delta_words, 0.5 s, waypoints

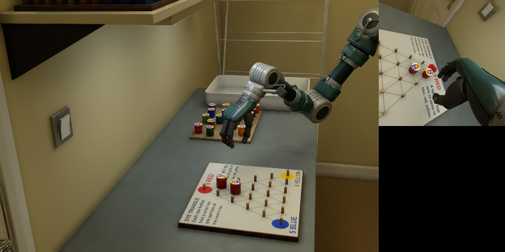R 130 564 1287, -5 100 -2, -84 -5 -53, 38, tips 15 21 124, 24 74 125, 6 74 125, -10 41 64, -22 40 57. Base. Camera 708, -1 37 93, 100 4 0

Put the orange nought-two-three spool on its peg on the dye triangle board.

R right 25 up 30 away 174 cw 4 open 1t500500500i500500500m500500500r500499502l501500502 B500500500
